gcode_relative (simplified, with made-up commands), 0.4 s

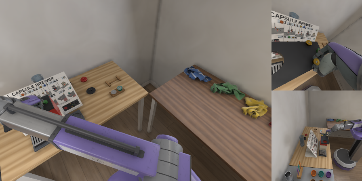R 626 360 303, 0 0 -100, 71 -70 0, 18, tips 12 31 121, 24 62 123, 6 66 123, -8 28 65, -17 31 56. Base. Camera 22 130 894, 55 -36 -75, -55 -84 0

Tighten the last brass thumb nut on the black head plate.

G91 G1 X0.1 Y-0.6 Z-0.3 A-0.1 B0.0 C0.5 S21.6
M100 (thumb) -3.2 -11.9 3.3
M100 (index) 0.7 6.0 1.3
M100 (middle) 0.2 9.1 2.3
M100 (ring) 0.3 -0.3 0.2
